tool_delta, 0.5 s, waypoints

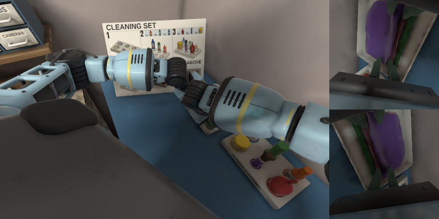R 193 458 324, 51 82 26, 73 -57 36, 18. L 143 456 428, 51 82 26, -73 58 -36, 18. Base. Head 36 52. Camera 481, 0 79 62, 100 0 0

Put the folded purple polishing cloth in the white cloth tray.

R500500494500500500501 L500500495500500500501 B500500500 E500500
